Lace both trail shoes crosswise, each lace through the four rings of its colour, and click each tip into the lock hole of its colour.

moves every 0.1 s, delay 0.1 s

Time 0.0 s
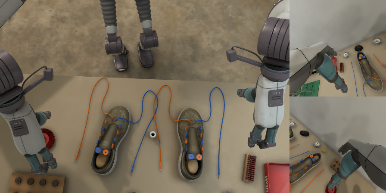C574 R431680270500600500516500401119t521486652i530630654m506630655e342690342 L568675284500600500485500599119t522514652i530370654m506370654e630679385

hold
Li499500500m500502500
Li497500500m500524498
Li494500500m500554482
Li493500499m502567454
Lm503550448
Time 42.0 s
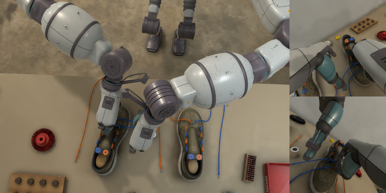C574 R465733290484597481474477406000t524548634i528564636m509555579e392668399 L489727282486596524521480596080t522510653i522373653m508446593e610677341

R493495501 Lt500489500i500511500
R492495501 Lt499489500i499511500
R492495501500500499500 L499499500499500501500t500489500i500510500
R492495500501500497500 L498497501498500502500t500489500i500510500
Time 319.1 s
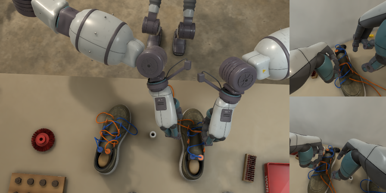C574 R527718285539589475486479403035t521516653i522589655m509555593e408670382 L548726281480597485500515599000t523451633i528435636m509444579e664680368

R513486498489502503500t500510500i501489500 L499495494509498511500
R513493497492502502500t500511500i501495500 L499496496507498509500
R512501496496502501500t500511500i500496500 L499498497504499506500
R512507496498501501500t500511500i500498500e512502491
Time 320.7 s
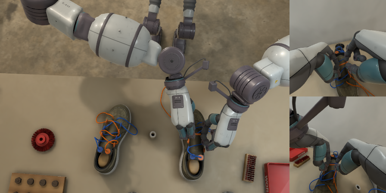C574 R537716281533585459484462409000t522544652i524572654m509554592e418671375 L547724278463593499496499600000t523451633i528435636m509444579e665681368

hold
R502501500
R503502499500500501500
R505504499501500503500
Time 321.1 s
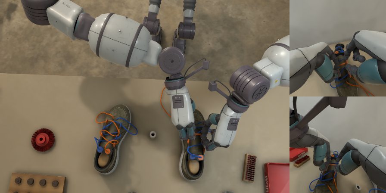C574 R538716281533585459484462409003t521541653i524575655m509554593e418671375 L547724278463593499496499600000t523451633i528435636m509444579e665681368

R507505498501500503500
R507505498500500502500
R504506497500500502500
R502504498 L500500500
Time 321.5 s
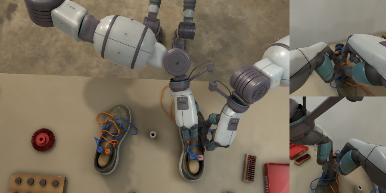C574 R540718280530587460486462409003t521541653i524575655m509554593e421671373 L547724278463593499496499600000t523451633i528435636m509444579e665681368

R501503499
hold
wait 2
Rt500503500i500498500
Rt500505500i500497500
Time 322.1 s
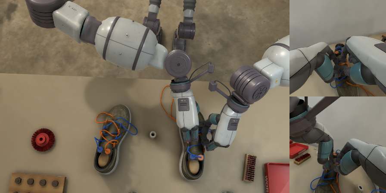C574 R541720279529587460486462408003t521541653i524575655m509554593e423671372 L547724278463593499496499600000t523451633i528435636m509444579e665681368

Ri500496500
Rt500504500i500496500
Rt500504500i500496500
Ri500496500
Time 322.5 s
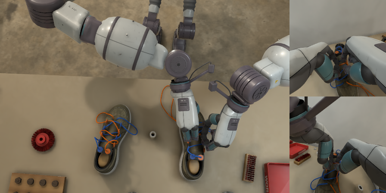C574 R541720279529587460486462408000t521546653i524571655m509554593e423671372 L547724278463593499496499600000t523451633i528435636m509444579e665681368

Rt500499500
Rt501504498i501496498m500500499
Rt501510497i501491497m500500496
Rt502515495i503486495
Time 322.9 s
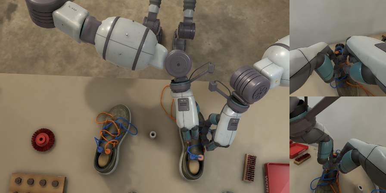C574 R541720279529587460486462408000t521547653i525569655m509554593e423671372 L547724278463593499496499600000t523451633i528435636m509444579e665681368

Rm500500496
Ri502487495m500500496
Rm500500496
Rm500500496
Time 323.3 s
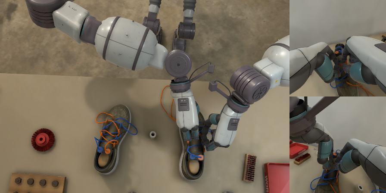C574 R541720279529587460486462408000t521548653i525568655m509554587e423671372 L547724278463593499496499600000t523451633i528435636m509444579e665681368

Rm500500496
Lt501495497i500505497
Rm500500496 Lt500501500i500501500
Li500499500
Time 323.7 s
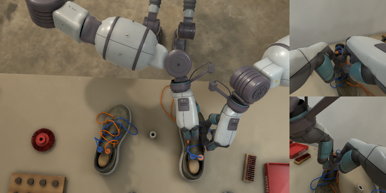C574 R541720279529587460486462408000t521548653i525568654m509554583e423671372 L547724278463593499496499600000t523451633i528435636m509444579e665681368

hold
Rm500501498 Lt500501500i500498500
Lt501504500i500495500m500501506
Lt501507500i499492499m500500507
